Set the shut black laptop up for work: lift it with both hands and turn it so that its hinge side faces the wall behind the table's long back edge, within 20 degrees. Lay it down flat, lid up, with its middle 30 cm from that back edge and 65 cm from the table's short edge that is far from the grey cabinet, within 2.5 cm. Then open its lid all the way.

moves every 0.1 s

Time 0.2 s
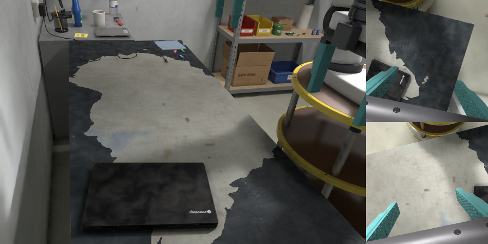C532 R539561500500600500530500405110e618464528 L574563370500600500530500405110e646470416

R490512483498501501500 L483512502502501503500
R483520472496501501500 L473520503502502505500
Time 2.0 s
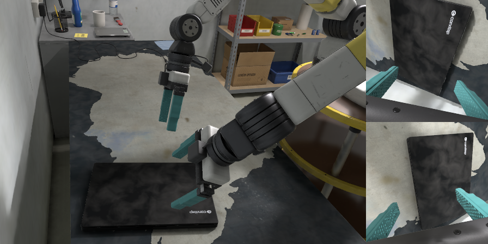C532 R497622429488591460522463410110e569510499 L504622377451580533502539408110e611521384

R481537470490503504500 L470535504506503512500
R483535474492502503500 L474533504505503510500
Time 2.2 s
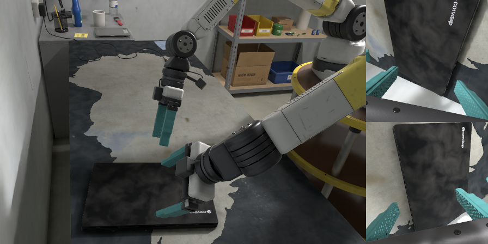C532 R493631423485588454521457412110e564519498 L497630377445575538496543410110e609534381

R487530480496501502500 L481529503
R492519489 L488518503
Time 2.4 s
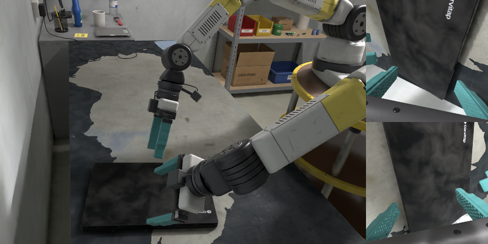C532 R491637418484587453521456413110e562528495 L494636378444573540494545411110e606544381

R497506496 L496507502
R500499500 L501500500
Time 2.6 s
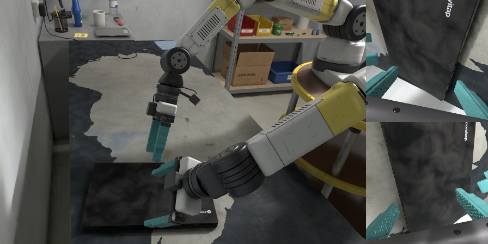C532 R490638418484587453521456413110e561530494 L493637378444573539494544411110e605547382

hold
L501499501500500501500
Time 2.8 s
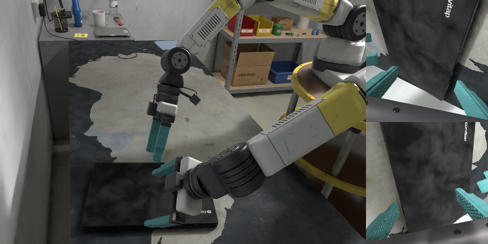C532 R490637418484586453521456413110e561530494 L493637378443573539494544410110e605547381

hold
L501499501
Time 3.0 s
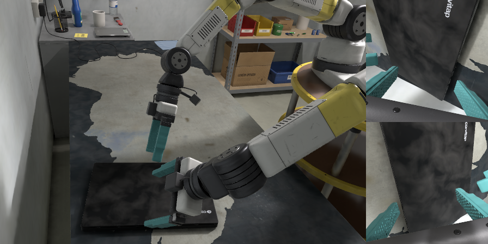C532 R490638418484586452521456413110e561530494 L493637378443572540494544411110e605547381

R501498502
hold
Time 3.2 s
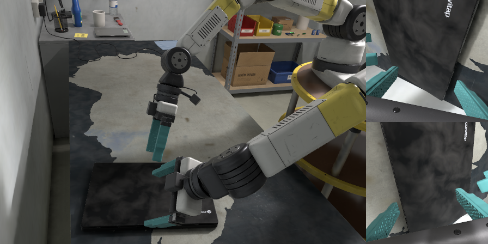C532 R490637418484586452521456413110e561530494 L493637378443572540494544411110e605547381

hold
R501500501 L501500501
R501508500 L501507503
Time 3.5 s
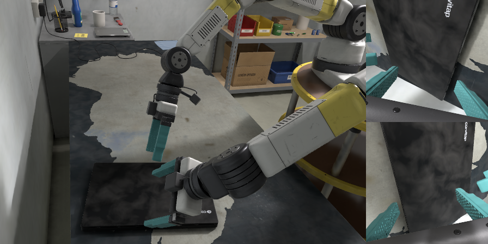C532 R490637418484586452521456413110e561530494 L493637378443572539494544411110e605547381

R501516499 L500515506
R502520498 L500519507
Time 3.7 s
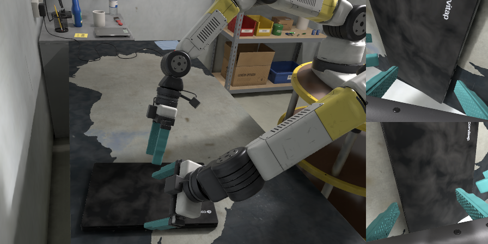C532 R490641418484586453521456413110e561533494 L493640379443572540494544411110e604550381

R502520497 L501519506
R501515497 L501514505
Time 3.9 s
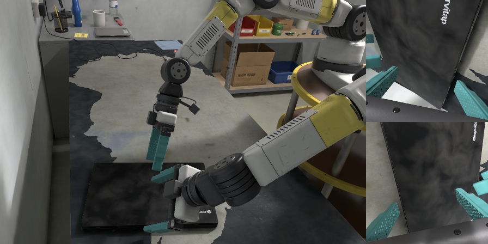C532 R490646417484587453521456413110e560536493 L493645380443572540494544411110e604553382

R501508496 L500507505500500500500
R503503494499500500500 L500503509501501500500
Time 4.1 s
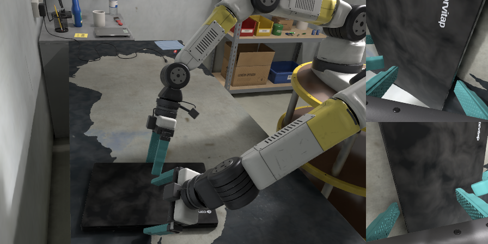C532 R490648416484586453521456413110e560538492 L493647381443572540494545411110e603554382

R503499491497500500500 L500501513502501500500
R504499487496499500500 L499501518504502500500
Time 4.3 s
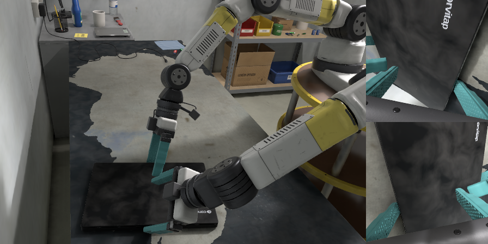C532 R491648415484586452520455413110e560538492 L492647382443572540494545411110e603554382

R505499483495498500500 L499502523506504500500
R506498480494497499500 L498502527507504500500
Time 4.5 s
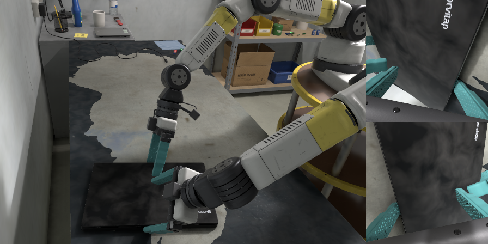C532 R491648415483586452520455413110e560539491 L493647382443572541493545411110e603555382

R507496478493497499500 L497500530508504500500
R507491478493497500500 L497495530
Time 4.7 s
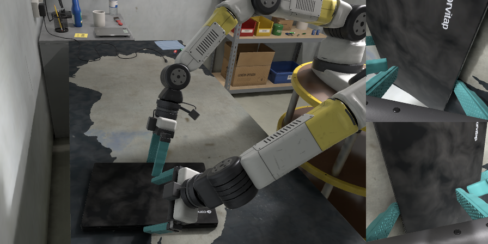C532 R491648415484586452520455413110e560539491 L492647382444572540494545411110e603554382

R506484478493497501500 L497488529507504501500
R507475478 L497479529
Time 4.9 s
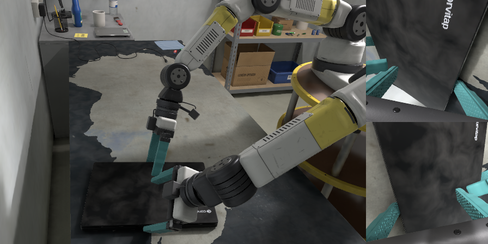C532 R490647415483587453520456412110e561537491 L492646382444573539494544410110e603552382

R508470478 L498474529
R509473478 L497475528
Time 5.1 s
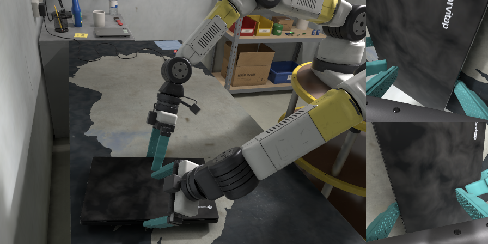C532 R490642415483586453520456412110e561533491 L492642382443573539494544410110e604548382

R508477478 L497479528
R507484478 L497486529
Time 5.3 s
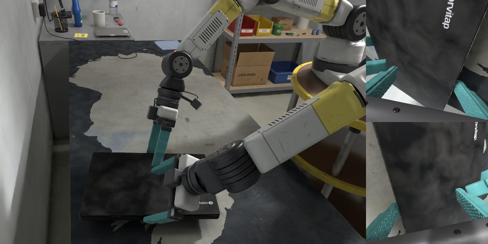C532 R490638415483586453520456412110e562530492 L492638382443573539494544410110e605545382

hold
hold
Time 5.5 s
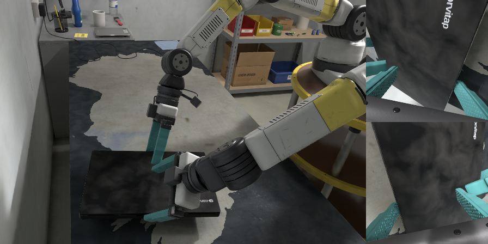C532 R490637415483586453520456412110e562530492 L492637382443573539494544410110e605545382

hold
R510494486492494499500 L500495537509502501500
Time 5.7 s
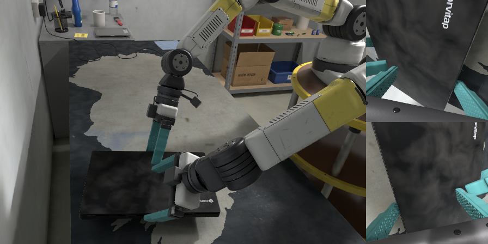C532 R490637415483586453521456413110e562530492 L493637382443573539495544410110e605545382

R512494495492490499500 L505494547509499501500
R513493505492487499500 L509493558508496501500
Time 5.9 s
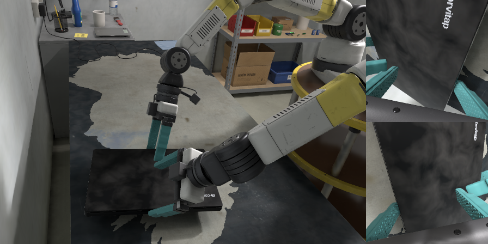C532 R491638420486586452526456414110e561530496 L495637387441572536499544410110e607540381

R514492511493485499500 L512492564508493501500
R515493516493483498500 L514492570508491502500
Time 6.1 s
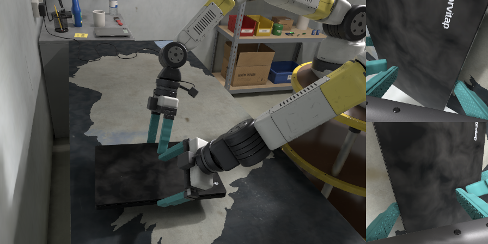C532 R492637427490587451534456417110e559529502 L499637396438572529508543410110e610533380

R517494518492482497500 L515493572508491502500
R518495520492482497500 L515493574508491502500
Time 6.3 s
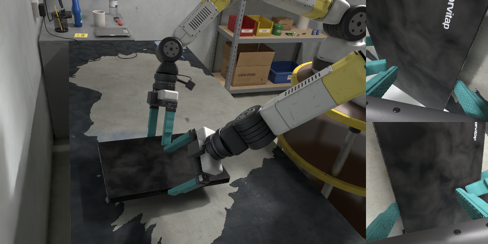C532 R493637436496586450542456421110e558529510 L503637405435572522518543411110e612528380

R518495521493481497500 L515492574508490502500
R519495520493481497500 L514492573508490503500
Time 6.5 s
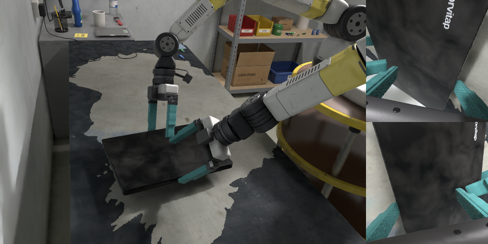C532 R494637445502587450551456426110e557530517 L508636416433573514528543414110e613525380

R520496520493481496500 L513492572508491504500
R521498521493481496500 L512492571508491504500
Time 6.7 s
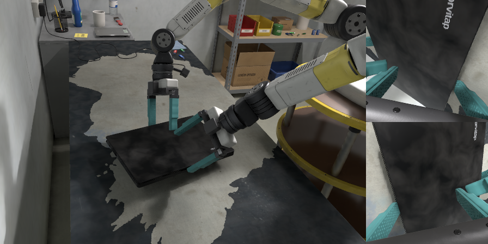C532 R495637454508587451559456432110e556531522 L512636426431572507537543418110e611527381

R521499521493481495500 L510492569507490505500
R521499521493481495500 L509494568507490506500e476533512
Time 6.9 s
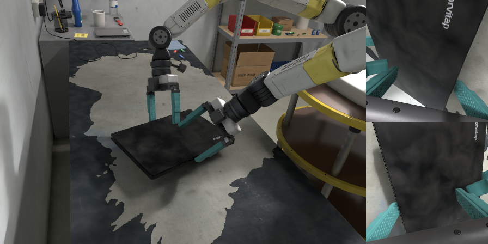C532 R496637463514586452566456440110e556532527 L516636437431572499546543422110e607529385

R522501522493481495500 L508495566507490506500e472535518
R523504522494482494500 L507497565507489506500e469535526
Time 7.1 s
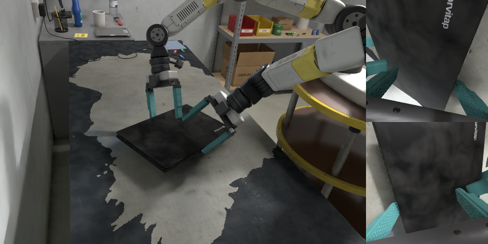C532 R497638471519586453573456448110e556534532 L520637448431572491555543428110e601533389

R524507522495482494500 L505500562506489507500e468536533
R523512516495484494500 L502506553506492507500e472537532
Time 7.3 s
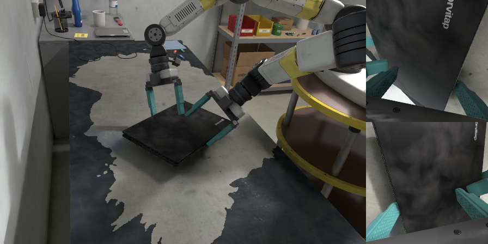C532 R498640479524587456578456456110e555537535 L524639459433572484562543434110e593539398

R522517509495487494500 L498510543506494507500e479535527
R521516499495491493500 L493508529505497508500e487528516
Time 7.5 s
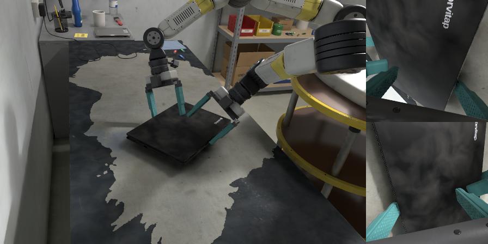C532 R499644483526586457581456460110e555540536 L526643465434573481566543438110e588545404

R519512491495494493500 L490504518
R520510486 L487502511
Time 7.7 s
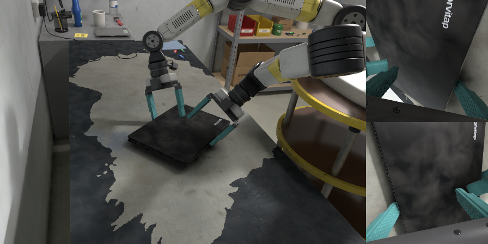C532 R499647484527586457581456462110e554543537 L526646466434572480566544439110e587549407

R520508485495496492500 L487500510505503507500
R520505486 L487497510
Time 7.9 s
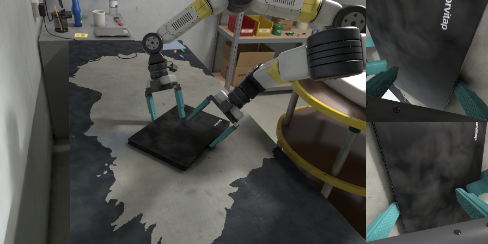C532 R499648484528586457581455462110e554545536 L526647466434572480566544439110e586550407

hold
hold
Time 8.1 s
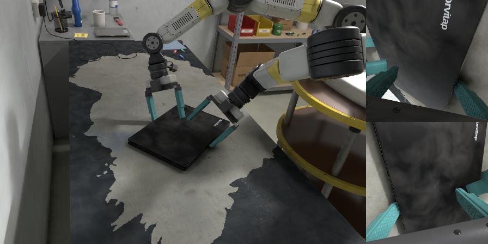C532 R499648484527586457581455462110e554545536 L526647466434572480566544439110e586550407

Le499499501
R520503486496497492500 Le496484512
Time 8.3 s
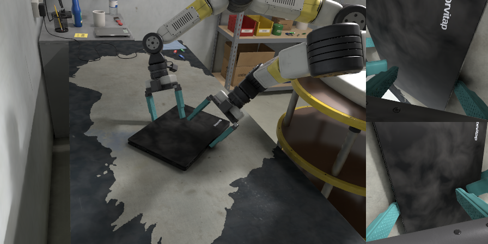C532 R499648484527586457581456462110e554545536 L526647466434572480566544439110e586549408

Le494473521
R520503486 Le495471526
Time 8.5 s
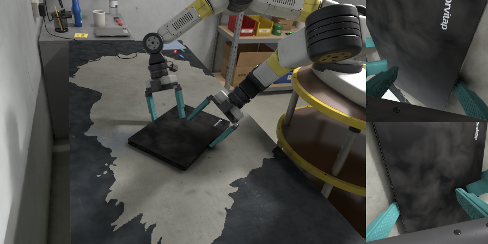C532 R499648484527586457581456462110e554545536 L526647466434572481566544439110e585541413

Le495474528
Le496476530
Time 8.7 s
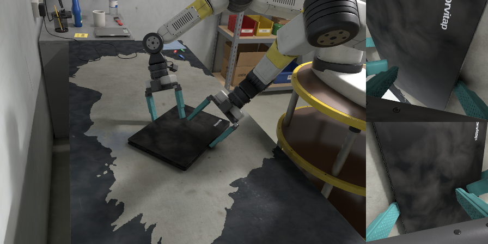C532 R499648484527586457581456462110e554545536 L526647466434572481566544439110e584534420

Le497478531
R518503488496497493500 L488495509e498484526
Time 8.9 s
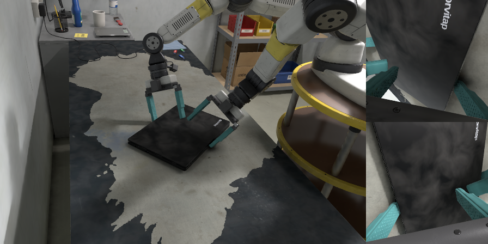C532 R499648484527586457581456462110e554545536 L526647466434572481566544439110e583527427

R514502491497498495500 L491496506503502505500e499492517
R509501495498499496500 L495497503502501503500e499497508
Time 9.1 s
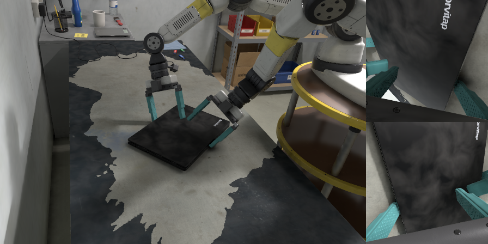C532 R499648484526587458581457461110e554544536 L526647466434573481566544439110e584524432

R503499500499499498500 L500497500501500502500e500500501
R501492504500502499500 L502491497500502501500
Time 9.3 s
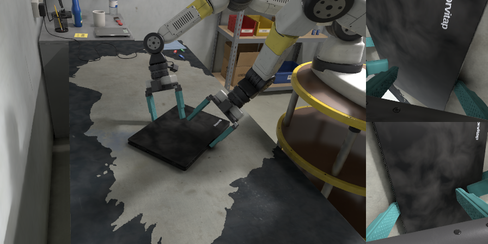C532 R499648484526587458581457461110e554544536 L526647465434573481566543439110e584523433

R501480507500507499500 L501480494500507499500
R504475508501514499500 L499476492499514497500
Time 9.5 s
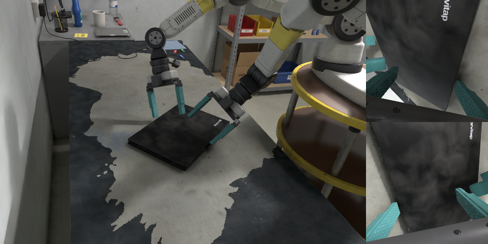C532 R499643486523587456578457455110e555539539 L526642464434574485562542434110e586518432

R507480509503523499500 L495482491498522494500
R509487509504528500500 L491488491497528492500
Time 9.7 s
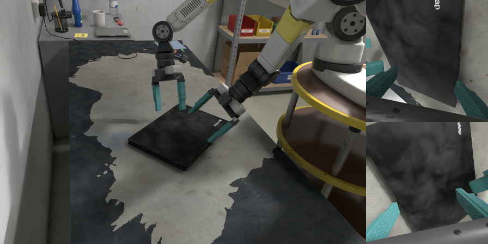C532 R501639488514588455567458439110e558530542 L525639462437577495551537422110e590512427

R512491510505530500500 L488492490497529492500
R515494511505530500500 L486495489497529492500
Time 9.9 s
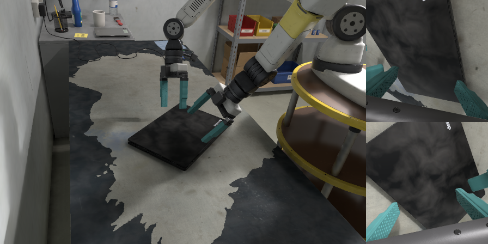C532 R503638491504590457551461423110e562521544 L522637460442581507535532412110e594507424

R518496511505529500500 L483497488497529491500
R520498512505529500500 L481498487497529491500
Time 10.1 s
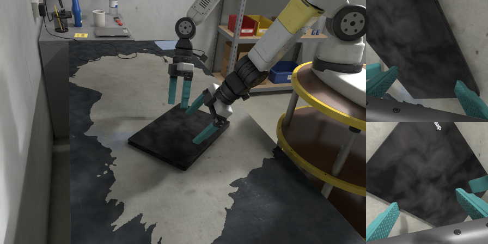C532 R507638493494592460532464412110e566512544 L517637457450585517516528405110e595505423

R521499512504530501500 L481500487497529492500
R523501511504530501500 L480502486496529492500
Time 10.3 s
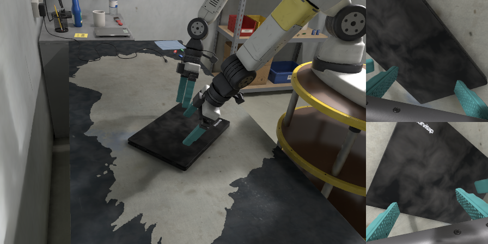C532 R512638496485593465511467406110e569505542 L513637454460588524496525403110e594506425

R525503512505529500500 L479504486496529491500
R526504510505529500500 L478505487496529491500
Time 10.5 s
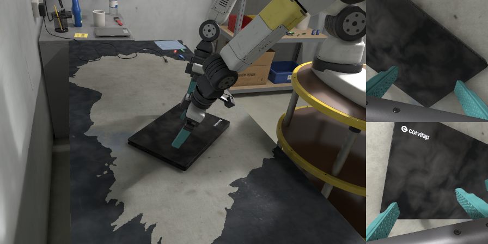C532 R517639499478594473489470405110e572500538 L508638451472591529476523406110e590511427

R527505509505530500500 L477506487496529491500
R525505508505527500500 L479505489497526492500
